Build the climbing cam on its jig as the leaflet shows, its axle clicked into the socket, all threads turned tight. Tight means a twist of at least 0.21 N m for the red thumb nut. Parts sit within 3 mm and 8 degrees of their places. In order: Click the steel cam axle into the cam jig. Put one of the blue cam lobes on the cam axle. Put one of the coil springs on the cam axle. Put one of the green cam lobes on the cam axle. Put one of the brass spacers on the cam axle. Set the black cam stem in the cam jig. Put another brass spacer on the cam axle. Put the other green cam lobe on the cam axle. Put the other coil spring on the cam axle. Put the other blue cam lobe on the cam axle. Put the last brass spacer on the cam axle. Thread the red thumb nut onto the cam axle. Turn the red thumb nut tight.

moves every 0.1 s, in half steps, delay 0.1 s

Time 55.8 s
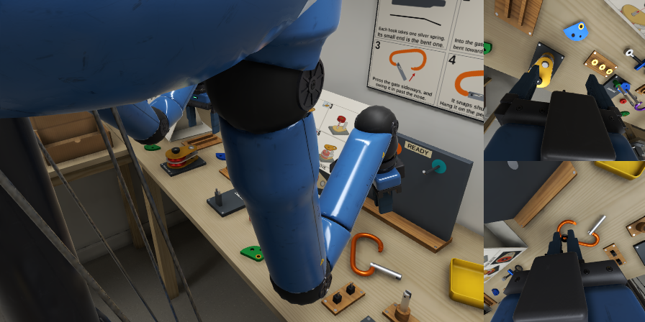C530 R572633423525596515506514401014e516615358 L461630534500600500580500440094e436594462

R413500564510530510500
R415500565509532511500
R417500566511532512500
R417500566511530512500
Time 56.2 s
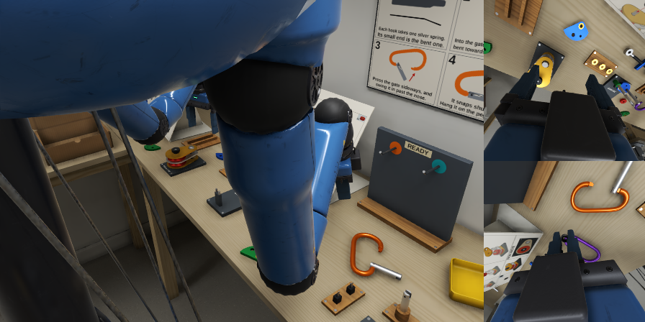C530 R553633438523596517482521404014e512615363 L461630534500600500580500440094e436594462

R414498567508530513500
R415498565505532513500
R415500565505532513500
R415500565502532514500
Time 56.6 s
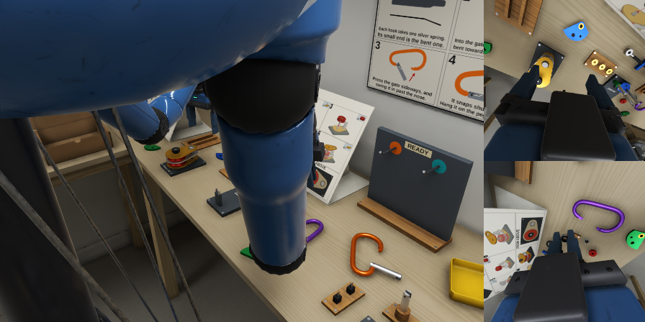C530 R534633452519597517457524413014e508612372 L461630534500600500580500440094e436594462

R415498565498532513500
R417498566494532513500
R418500564488532511500
R419500563481532509500
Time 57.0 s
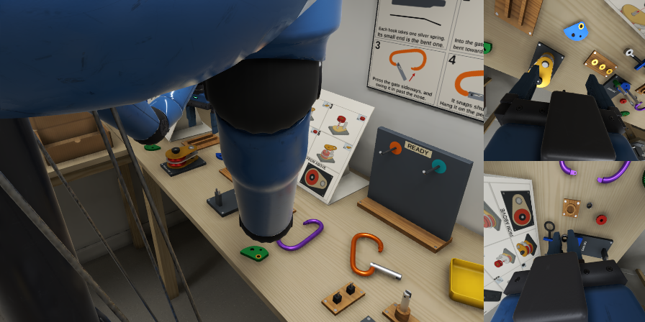C530 R515633467514598512435518426014e504605386 L461630534500600500580500440094e436594462

R428498557478530507500
R441498546478526504500
R462498530483516500500
R478498517490508500500
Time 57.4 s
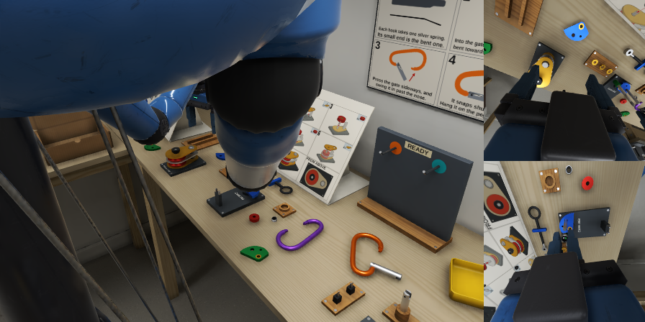C530 R499633480510599492419504441014e498589405 L461630534500600500580500440094e436594462

R491498506494504501500
R497498500494502501500
hold
hold
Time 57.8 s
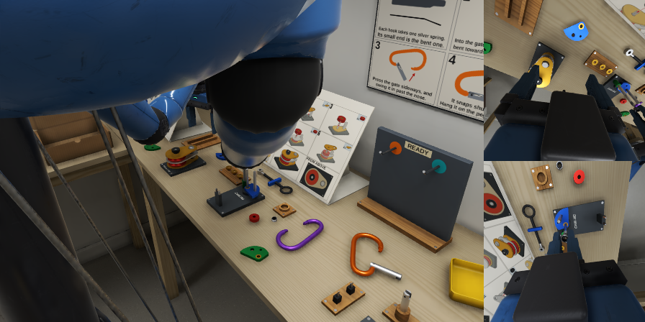C530 R496633482510599486417500444014e496583411 L461630534500600500580500440094e436594462

hold
hold
hold
hold
